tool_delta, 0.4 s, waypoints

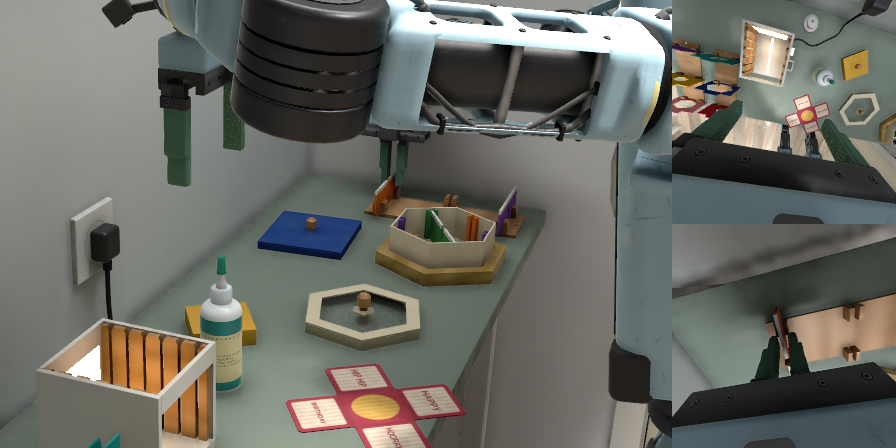R 121 615 1782, 1 100 -1, 94 -1 -34, 14. L -109 337 1023, 0 100 0, 33 0 94, 110. Base. Camera 661, 2 37 93, 100 -4 0

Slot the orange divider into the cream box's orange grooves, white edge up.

R500500501500500500486 L500500500 B500500500
